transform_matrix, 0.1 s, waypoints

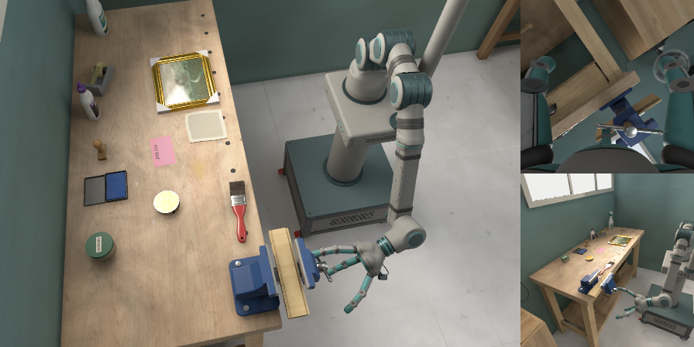R 337 679 816, 91 24 -34, 21 45 87, 184, tips 0 -106 179, 91 53 179, -99 54 175. Camera 646 1036 2130, -11 -51 -85, -98 20 0
matrix: -0.361 0.208 0.909 0.337 0.860 0.452 0.238 0.679 -0.361 0.867 -0.342 0.816; gripper: 0.184; thumb: 0.000 -0.106 0.179; index: 0.091 0.053 0.179; middle: -0.099 0.054 0.175

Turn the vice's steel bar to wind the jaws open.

matrix: -0.364 0.212 0.907 0.337 0.860 0.450 0.240 0.678 -0.357 0.868 -0.346 0.815; gripper: 0.176; middle: -0.087 0.046 0.182
